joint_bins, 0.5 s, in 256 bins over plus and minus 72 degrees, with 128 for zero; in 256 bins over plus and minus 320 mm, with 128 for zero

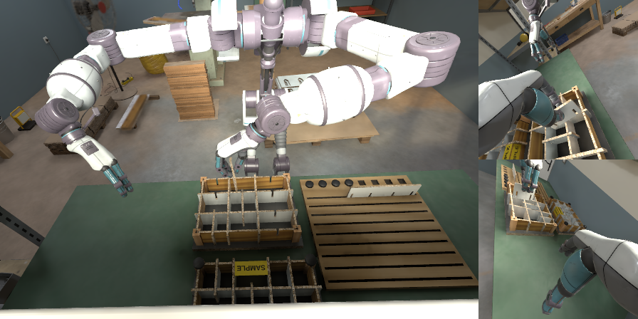R joints 98 86 -82 92 117 -60 -51, 623 -576 186, 0 -1 -100, 66 75 0, 119, tips 21 -14 152, 30 130 154, 6 130 155. L joints 115 24 -102 106 92 -40 0, 602 -177 186, 1 -4 -100, -15 99 -4, 1, tips 22 -48 153, 29 -69 154, 6 -69 155. Torso joints 497. Base. Camera 1139 -123 772, -70 -4 -71, 1 100 -6

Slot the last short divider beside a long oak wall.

128 128 128 128 128 128 128 255 128 128 128 128 128 128 128 128 128 122 115 131 116 136 126 112 0 128 128 128 128 128 128 128 128 128 129 128 128 128
